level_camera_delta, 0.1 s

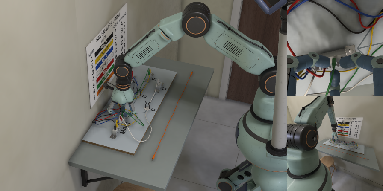R -71 1201 1428, -3 100 1, 90 2 43, 18, tips 0 -18 133, 15 9 132, -15 8 132. Base. Camera 1254, 1 61 79, 100 -2 0

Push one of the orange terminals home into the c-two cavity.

R500501500500500500502t500499499i502501500m499501500 B500500500
